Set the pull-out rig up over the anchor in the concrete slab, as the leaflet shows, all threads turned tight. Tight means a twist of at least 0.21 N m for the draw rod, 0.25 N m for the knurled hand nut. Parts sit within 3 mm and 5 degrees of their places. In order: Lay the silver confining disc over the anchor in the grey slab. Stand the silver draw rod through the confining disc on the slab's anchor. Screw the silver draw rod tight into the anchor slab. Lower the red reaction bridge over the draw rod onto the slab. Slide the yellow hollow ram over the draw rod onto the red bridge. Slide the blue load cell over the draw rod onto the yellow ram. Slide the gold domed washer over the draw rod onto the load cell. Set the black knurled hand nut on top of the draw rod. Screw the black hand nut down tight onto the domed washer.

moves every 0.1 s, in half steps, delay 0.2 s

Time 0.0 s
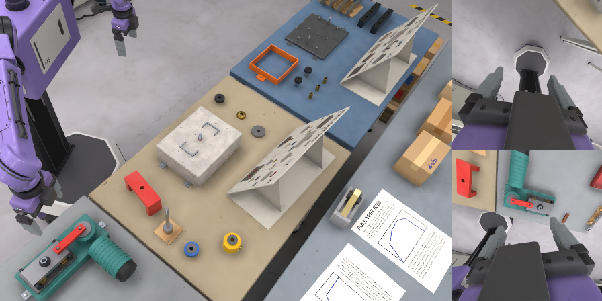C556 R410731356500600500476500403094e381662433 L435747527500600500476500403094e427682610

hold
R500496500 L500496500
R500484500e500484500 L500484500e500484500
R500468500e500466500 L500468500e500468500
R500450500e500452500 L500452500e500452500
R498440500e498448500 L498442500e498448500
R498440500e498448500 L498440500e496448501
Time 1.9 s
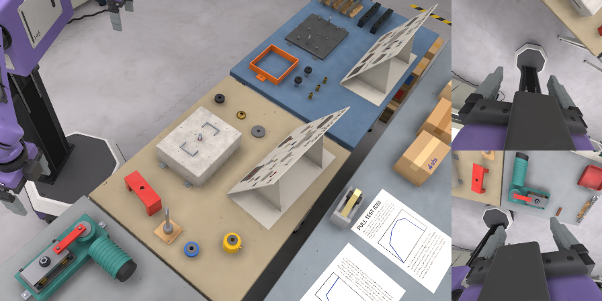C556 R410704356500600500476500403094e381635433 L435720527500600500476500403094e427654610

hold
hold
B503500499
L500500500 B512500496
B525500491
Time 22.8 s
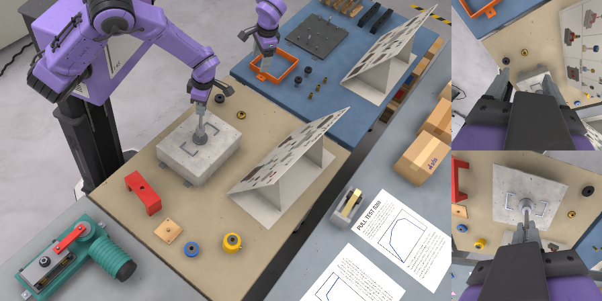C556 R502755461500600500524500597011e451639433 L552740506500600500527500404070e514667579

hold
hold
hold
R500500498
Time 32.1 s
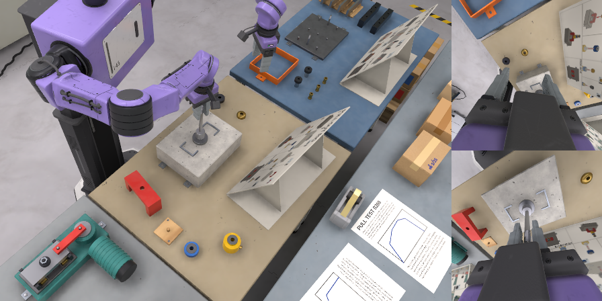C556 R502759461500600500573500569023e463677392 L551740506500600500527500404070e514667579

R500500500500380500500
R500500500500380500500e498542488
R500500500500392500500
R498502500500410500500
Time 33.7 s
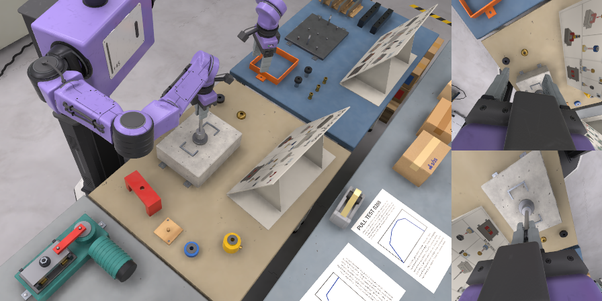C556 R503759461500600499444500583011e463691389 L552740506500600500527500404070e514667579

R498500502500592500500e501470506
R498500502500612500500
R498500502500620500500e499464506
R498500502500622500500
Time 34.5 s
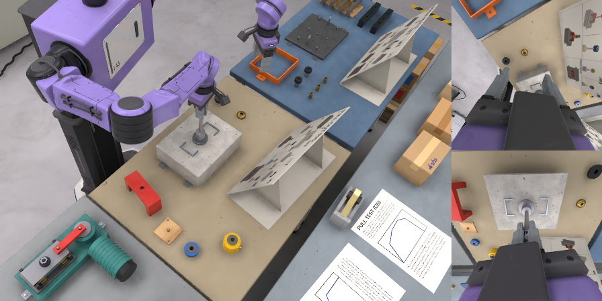C556 R503759461500600500557500582011e463681391 L551740506500600500527500404070e514667579

R498498500498620500500e499456522
R498498500498622500500
R498498500498622500500e498454529
R498498500498622500500
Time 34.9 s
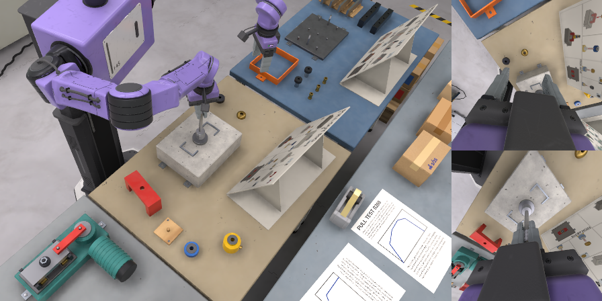C556 R503759461500600501598500519011e462673394 L552740506500600500527500404070e514667579

R496498501498622500500e495454533
R496498501498622502500
R496498501498620502500
R496498501498620502500e493452546
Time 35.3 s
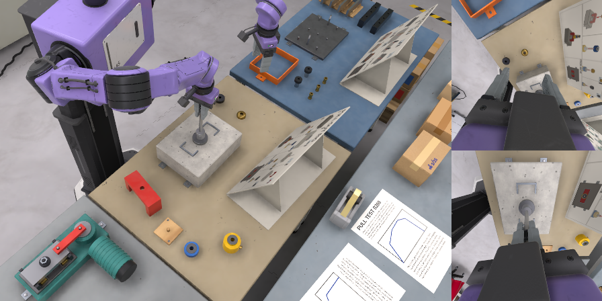C556 R503759461501600500583500444011e461664399 L552740506500600500527500404070e514667579

R496498501498622502500
R496498501500622502500e491458548
R496498501500622502500
R496498503500620502500e488462554
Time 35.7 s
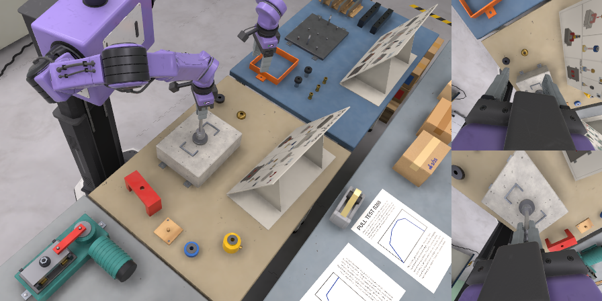C556 R503760461501600500520500402011e460655407 L552740506500600500527500404070e514667579

R496498503500620502500
R496498503500620500500e487468559
R496498503500622500500
R496498503500622500500
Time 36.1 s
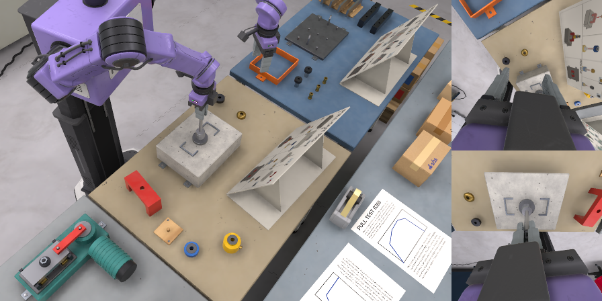C556 R503760461500600500446500416011e458648418 L552740506500600500527500404070e514667579

R498496502500622500500e483476563
R498496502498610500500
R498496502498588500500
R498496502498558500500
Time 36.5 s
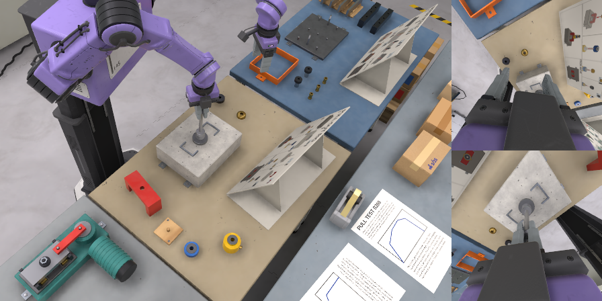C556 R503760461500600501402500478011e455643429 L552740506500600500527500404070e514667579

R498496502498530500500
hold
hold
hold
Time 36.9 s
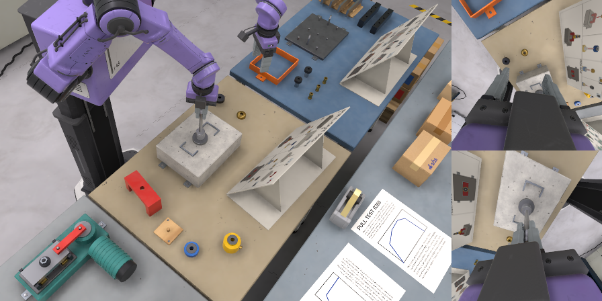C556 R503760461500600501401500513011e453641435 L552740506500600500527500404070e514667579

R498496502498498500512
hold
hold
hold
R500500498500488500500
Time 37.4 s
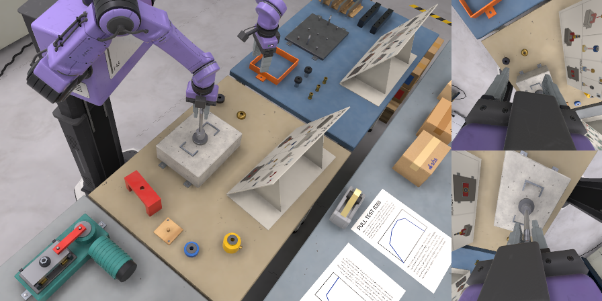C556 R502759461500600500401500513023e453641436 L552740506500600500527500404070e514667579

R500500498500466500500
R500500500500438500500e510510462
R498500500500408500500
R500500500500390500500
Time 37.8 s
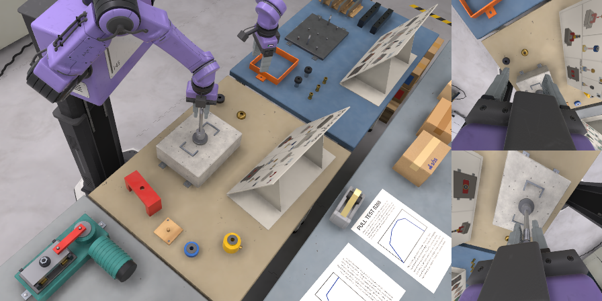C556 R502759461500600500400500505023e453641435 L551740507500600500527500404070e514667579

R500500498500380500500
R500500498500380500500e517528437
R498500500500380500500
R498500500500380500500e517538437
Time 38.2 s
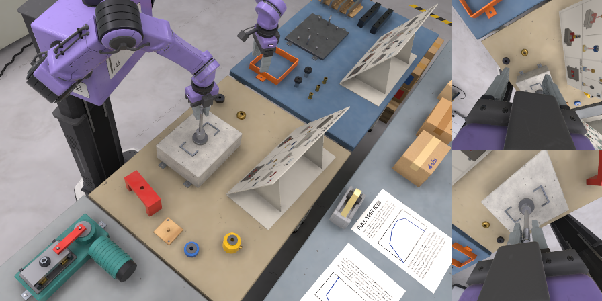C556 R502759461500600500417500444023e456644425 L551740506500600500527500404070e514667579

R500502500500380500500
R500502500500380500500e513544441
R500500500500380500500
R500500500500380500500e511546450
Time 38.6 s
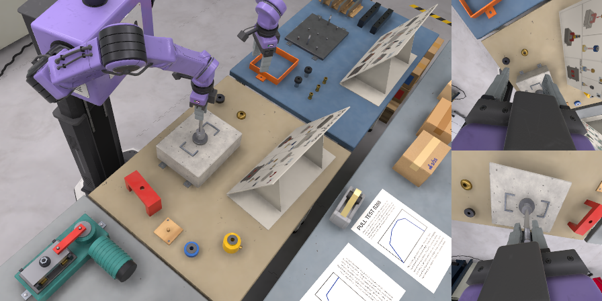C556 R502759461500600500481500402023e459650413 L551740506500600500527500404070e514667579

R500500500500380500500
R500500500500380500500e509550456
R500500500500380500500
R500500500500380500500e507550465
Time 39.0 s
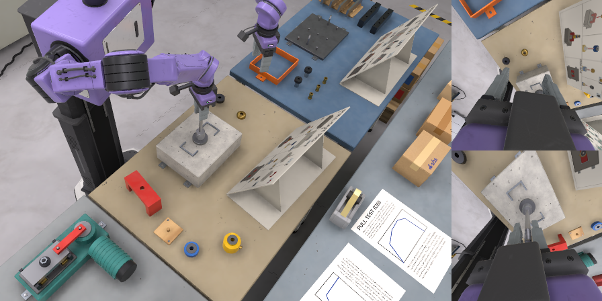C556 R502759461500600500555500416023e461659404 L551740506500600500527500404070e514667579

R500500500500378500500
R498500500500378500500e504548471
R498500500500378500500
R498500500500380500500e502548475
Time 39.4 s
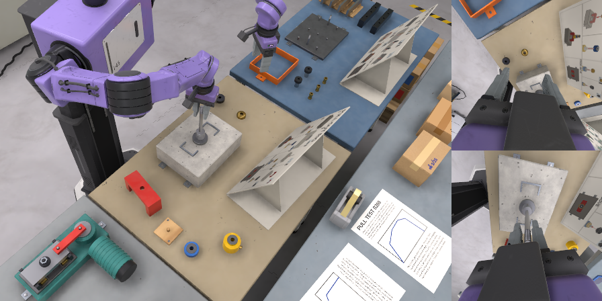C556 R502759461500600500598500479023e462667397 L551740506500600500527500404070e514667579

R500500500500380500500
R500500500500380500500
R500500500500380500500e502546484
R500500500502378500500
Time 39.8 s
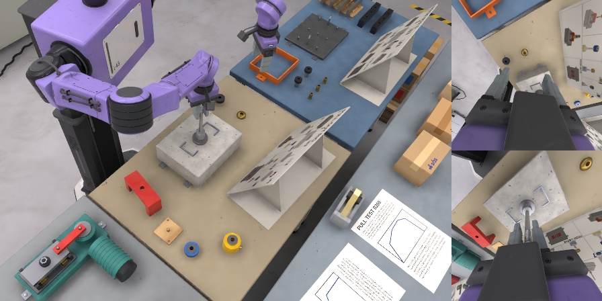C556 R502759461500600500585500553023e462676393 L551740506500600500527500404070e514667579

R500500500502378500500
R500500500502380500500e498542486
R500500500500380500500
R500500500500392500500e499538492
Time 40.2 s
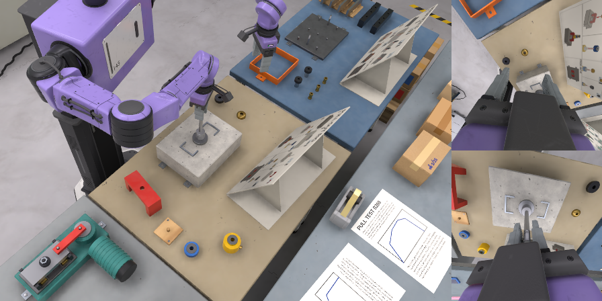C556 R502759461500600500522500597023e463684390 L551740506500600500527500404070e514668579

R500500500500410498500
R500500500500440500500
R498500500500470500500
hold
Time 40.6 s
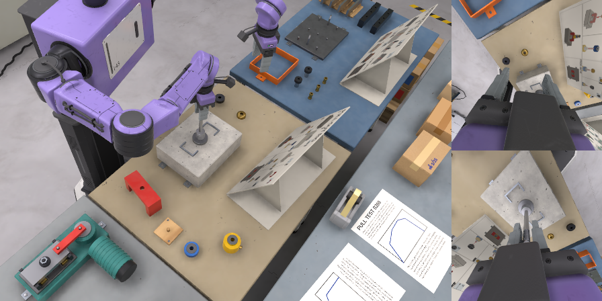C556 R502759461500600500455500589023e462691389 L551740507500600500527500404070e514668579

hold
R500500500
R500500500500500500477
hold
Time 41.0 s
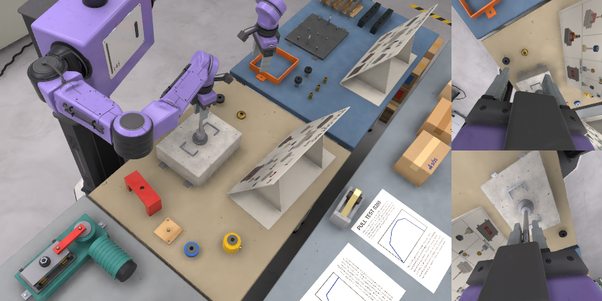C556 R502759461500600500443500582023e462692388 L551740506500600500527500404070e513668579

hold
hold
R498500502500512500500
R498500502500532500500e500494500
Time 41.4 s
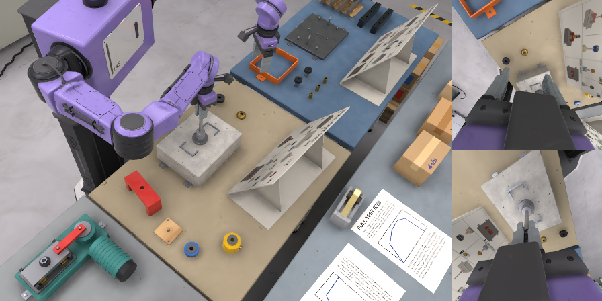C556 R503759461500600500443500582011e462691388 L552740506500600500527500404070e514668579

R498500502500562500500
R498500502500592500500e501474504
R498500502500612500500
R498500502500620500500e502462510
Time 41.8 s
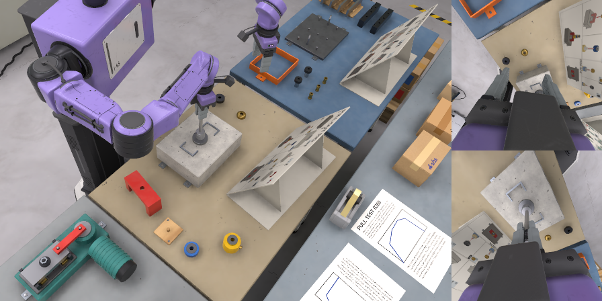C556 R502759461500600500459500591011e462690389 L551740506500600500527500404070e514667579

R498500502500622500500
R498500502500622500500e500460512
R498500500500620500500
R498500500500620500500e498460514
